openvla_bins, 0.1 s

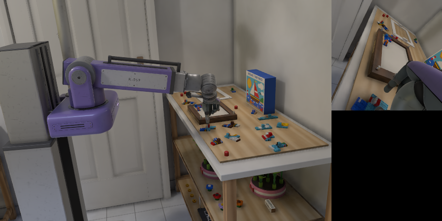R 198 40 1448, 7 94 33, 20 -34 92, 14, tips 15 24 122, 15 71 123, 6 36 87, -9 31 79, -18 32 70. Base. Camera 582, -8 -94 -33

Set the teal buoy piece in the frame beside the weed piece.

128 133 129 128 128 128 20 128 129 128 128 127 128 128 128 128 128 128 128 128 128 128 128 128 128
